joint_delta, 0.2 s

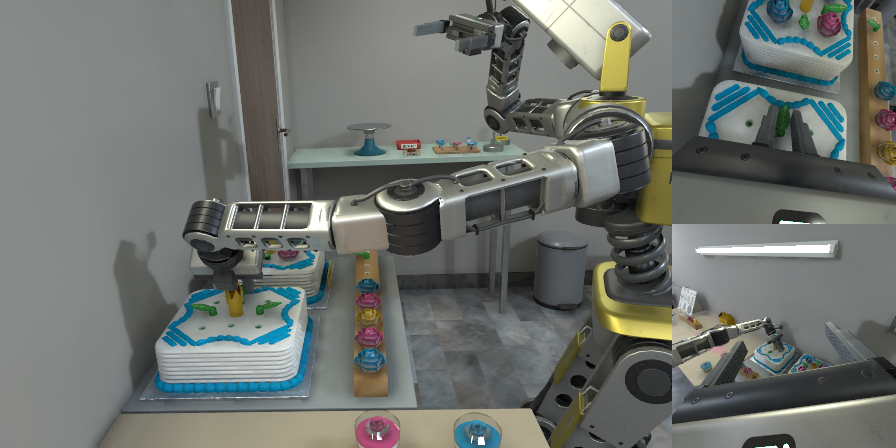R joints 81 47 -24 133 -98 65 19, 353 -71 1360, 57 82 -9, 80 -53 27, 110. L joints 77 37 -68 31 -66 81 -83, 621 311 956, 21 -62 -75, -95 -32 0, 20. Torso joints 428. Base. Camera 114 1044 1344, 38 -87 -31, -92 -38 -5

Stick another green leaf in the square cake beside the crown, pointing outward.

L497497500494500498495498
